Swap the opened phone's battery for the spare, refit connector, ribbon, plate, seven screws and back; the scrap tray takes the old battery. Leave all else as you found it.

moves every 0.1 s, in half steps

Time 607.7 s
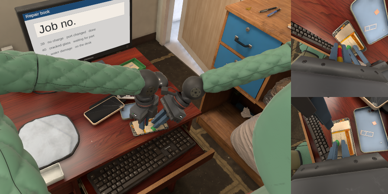C546 R514708412436574478467500594013e662612423 L503699403501600500558500582013e407589343

L501496498500386500500e505512504
L500500497500388500500
L498496499500386500500e502516501
L498494499500386500500
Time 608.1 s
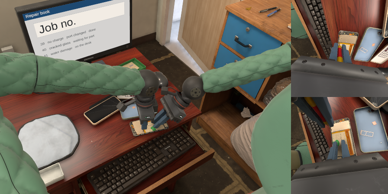C546 R514708412436574478467500594013e663613423 L503699403501600500470500595013e406590342

L500498497500388500500e500516503
L500500497500388500500
L500498497501388498500e502518501
L500502497501386498500
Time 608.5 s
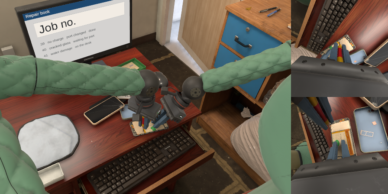C546 R514708412436574478467500594013e662611424 L503700403500600501410500543013e405593342

L500496500500388500500e502518501
L498494499498390499500
L500498497498390499500e499520502
L498498496500386500500
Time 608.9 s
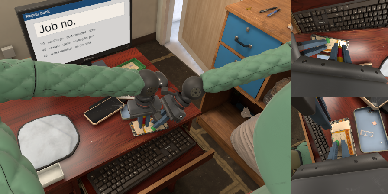C546 R514708412436574478467500594013e662612423 L503699403500600500407500464013e404595341

L500498497500386500500e502520501
L500498497500388500500
L498496499500392500500e500516500
L500500497500428500500
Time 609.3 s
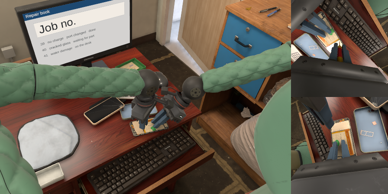C546 R514708412436574478467500594013e662612423 L503699403500600500464500407013e404598341

L500500497500472500500
L500502497
L500500497502500501500
L500500497
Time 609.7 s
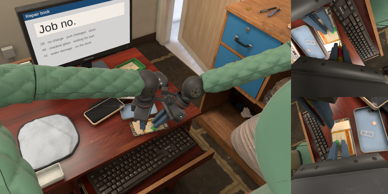C546 R514708412436574478467500594013e662612423 L503700403500600500475500403013e404599341

hold
L498500499
hold
hold
L498502499500546500500
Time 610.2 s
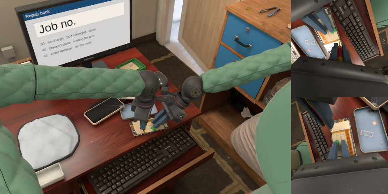C546 R514708412436574478467500594013e662612423 L503700403499600500472500404013e404599341

L498504499500592500500e511496509
L498504499500612500500
L498504499502614501500e509492511
L498504499502616501500
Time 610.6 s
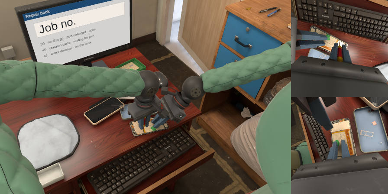C546 R514708412436574478467500594013e662612423 L503700403500600501412500453013e405596341

L498504499500612500500e509492508
L498504499500612500500
L500504497502616501500e509496508
L500504497502614501500
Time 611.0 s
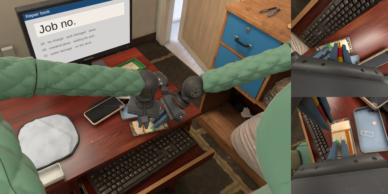C546 R514708412436574478467500594013e662612423 L503700403500600501405500532013e405593342

L500504497502614501500e511492509
L500504497500616500500
L500504497500614500500e509496508
L500504497502614501500
